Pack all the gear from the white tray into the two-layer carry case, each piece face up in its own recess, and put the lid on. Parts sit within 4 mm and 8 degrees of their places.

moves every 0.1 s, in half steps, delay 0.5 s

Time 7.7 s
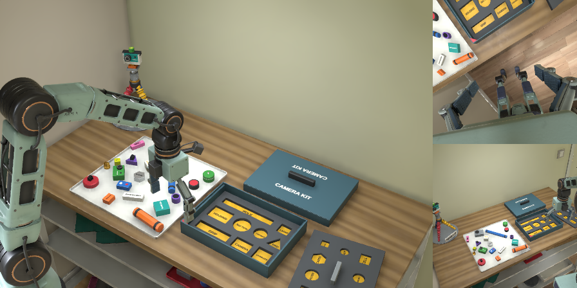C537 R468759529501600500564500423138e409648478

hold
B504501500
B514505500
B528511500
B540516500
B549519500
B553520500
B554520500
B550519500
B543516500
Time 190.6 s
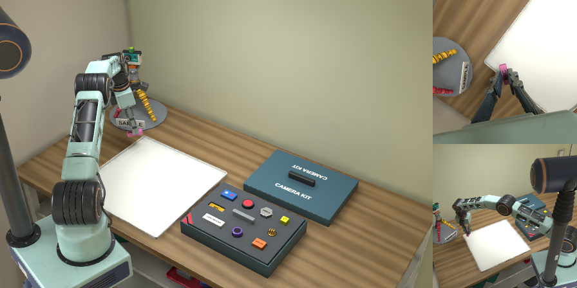C537 R420798678515599506526502404017e411704590

R497498454498534499500
R500500454500534500500
R500500454500534500500
R499498456499536502500e498474484
R499500456499536502500e500476486
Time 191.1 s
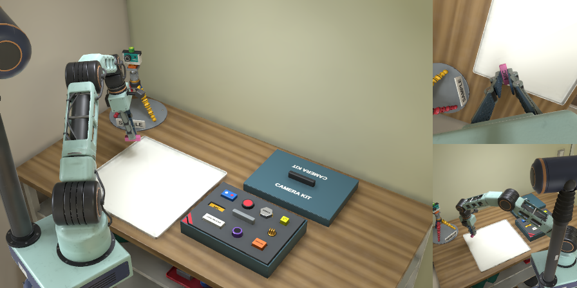C537 R419797665516599501493502400017e408693585

R499500456500534500500e494478484
R499500456498532499500e492480483
R498498460498526499500
R500498468500518500500
R500500483500510500500
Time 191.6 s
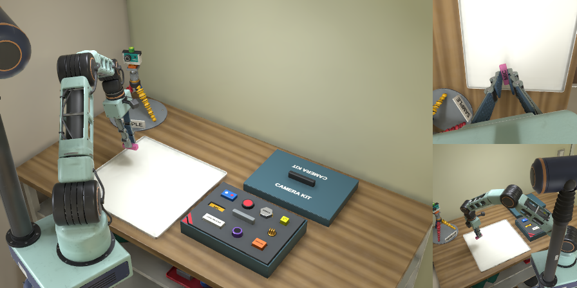C537 R419797653514599495460502408017e406685580

hold
hold
hold
B500498500
B501495500
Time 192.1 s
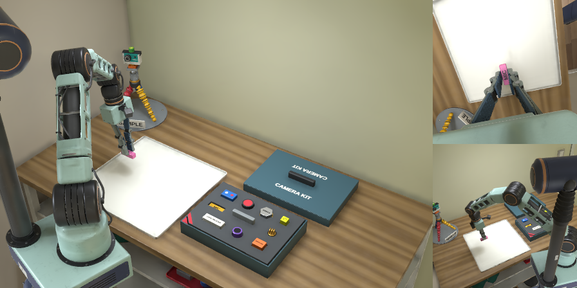C537 R418796643513599493442502419017e405680576

B502491500
B503488500
B504484500
B505481500
B506478501
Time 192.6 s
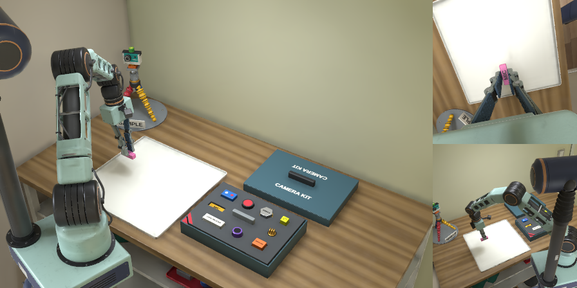C537 R419797643514599492442502419017e405680575

B507476501
B507473500
B508470500
B509469501
B509467501
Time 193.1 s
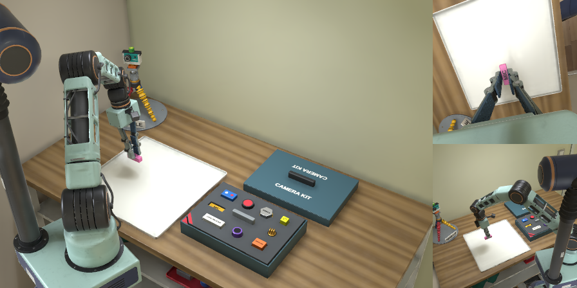C537 R427797637514599492442502419017e413680570

B509465500
B510464500
B511462501
B510462501
B510462500
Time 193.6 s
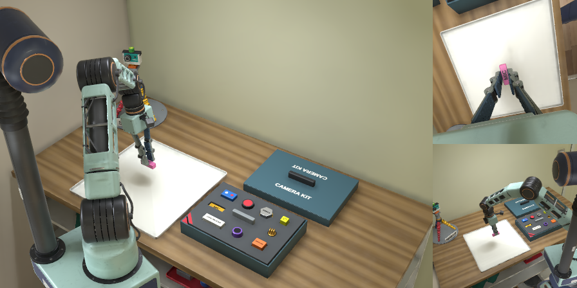C537 R441797628514599492442501418017e427680560

B510462500
B510462501
B510462501
B510463500
B510465500
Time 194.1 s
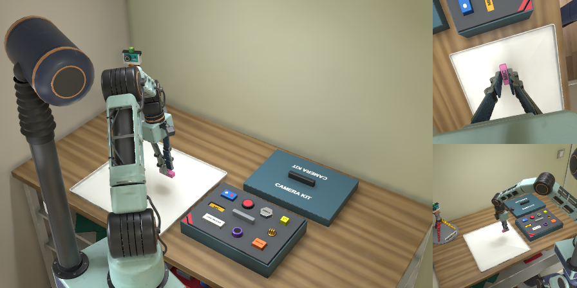C537 R458797616514599492442502418017e444680548

B509467501
B509469501
B508470500
B507472500
B506475500
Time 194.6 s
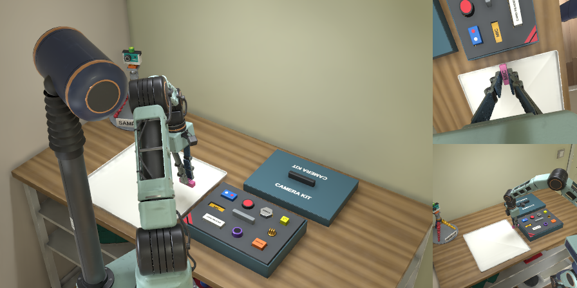C537 R476797604513599492442502418017e462680536

B506479500
B505482500
B504485501
B503488501
B503491500
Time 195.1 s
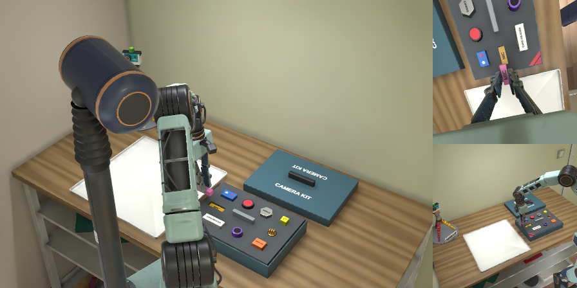C537 R489796594513599492443502418017e475680527

B502494500
hold
hold
hold
hold
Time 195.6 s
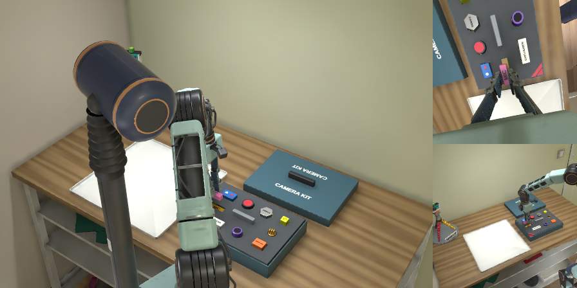C537 R495797590514599492443502418017e482680522

hold
R509504497500502500500
R516510494
R512514496
R503514499
hold
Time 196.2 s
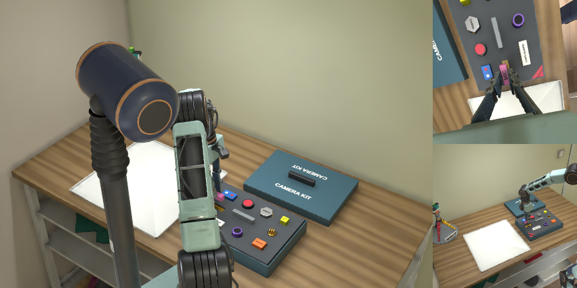C537 R496797590514599492443502418017e482680522

hold
R500500500
hold
hold
R495510497
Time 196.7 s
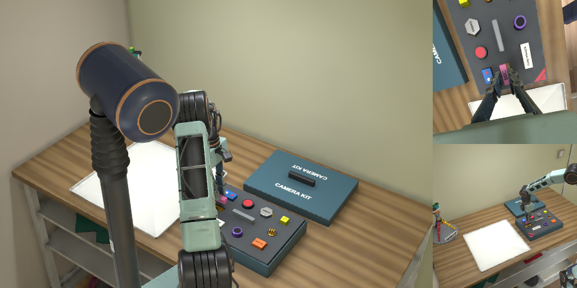C537 R498800589513599492442501419017e483681523

R490518493501502503500
R491522496
R497522498
R500520500
R500516500
R500510500
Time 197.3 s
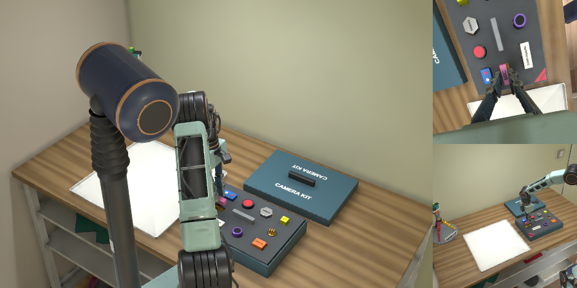C537 R497802588513599492442501419017e483681523

R500508500
hold
hold
hold
R500500500500500500511
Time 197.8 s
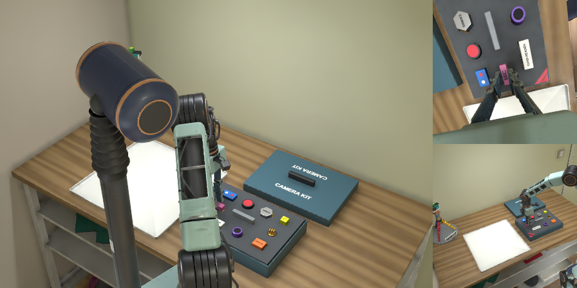C537 R496806588512599492441501419017e483684525

hold
hold
hold
hold
hold
R500476500
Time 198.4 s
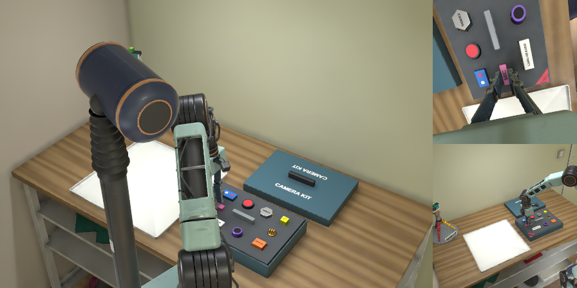C537 R496807588512599492441501419024e483684525

R503452502498496499500
R525450513498484499500
R547464523498472499540
R556480529498466499540
R554490527498464499540
R552496526499464497540
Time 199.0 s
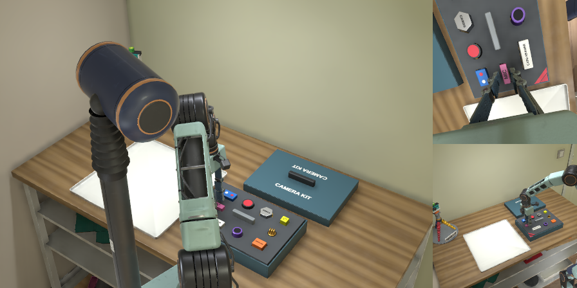C537 R497802588513599492442501418028e483682523

R554498527499466497540
R552498526499466497540
R554500527499464497540
R554500527499464497535
R552500526499464497500
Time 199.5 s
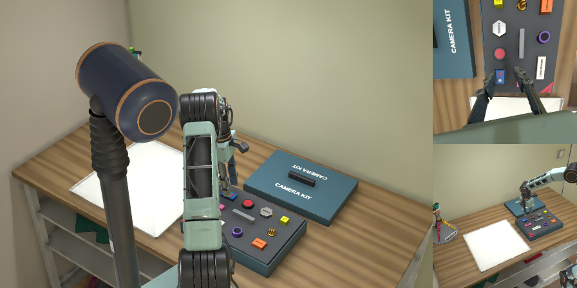C537 R511796595516599496470501405062e491682524

R554500527502464497500
R552502526501464498500
R555502526501464498500
R553500525501466498500
R553500525502466497500
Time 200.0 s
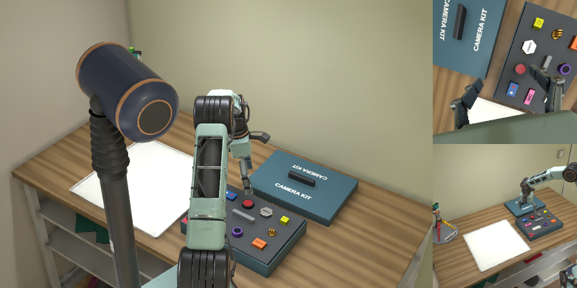C537 R525796603520598501504500400125e499686526

R552502526502464497500
R554502527501464498500
R554500527501466498500
R555500526502464497500
R553500525504464498500
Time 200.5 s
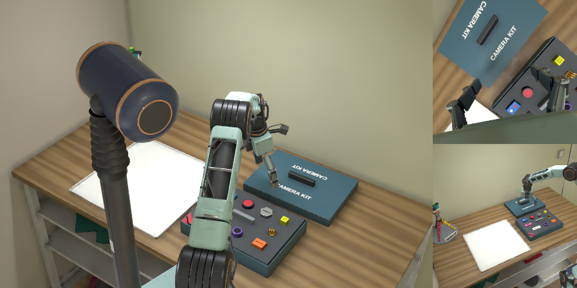C537 R540796610520598509537501407125e509690527

R553502525503464499500
R554506527503466499500
R556512529503472499500
R554518527501478498500
R536526518501488498500
